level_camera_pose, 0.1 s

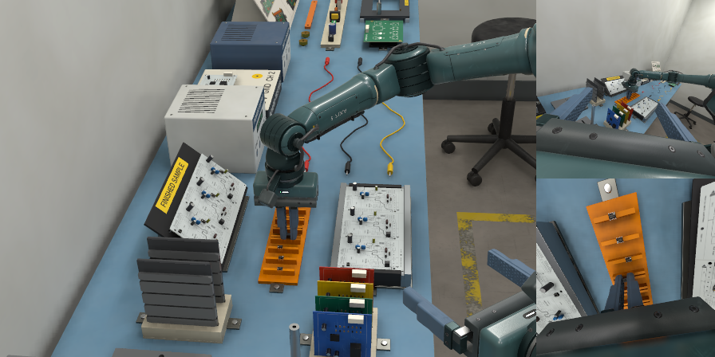R -8 850 1140, 1 100 2, -99 0 15, 7. L 178 560 649, -49 7 87, 87 0 49, 110. Base. Camera 881, -3 54 84, 100 5 0
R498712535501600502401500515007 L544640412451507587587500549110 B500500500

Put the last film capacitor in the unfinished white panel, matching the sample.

R498710535501600502401500515000
